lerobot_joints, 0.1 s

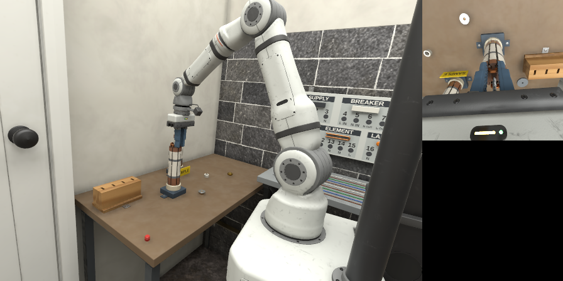R joints 18 20 108 0 52 -9, 529 -147 224, 1 0 -100, 16 99 0, 17. Torso joints 449. Base. Camera 42 585 450, 42 -88 -23, -89 -45 9
{"j1.pos": 17.6, "j2.pos": 19.9, "j3.pos": 107.5, "j4.pos": 0.5, "j5.pos": 51.9, "j6.pos": -8.6, "grip.pos": 15, "t1.pos": 448.6, "forward.pos": 0.0, "left.pos": 0.0, "turn_left.pos": 0.0}

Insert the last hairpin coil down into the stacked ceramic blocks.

{"j1.pos": 17.6, "j2.pos": 20.1, "j3.pos": 107.6, "j4.pos": 0.5, "j5.pos": 51.6, "j6.pos": -8.6, "grip.pos": 10, "t1.pos": 448.6, "forward.pos": 0.1, "left.pos": 0.0, "turn_left.pos": 0.0}
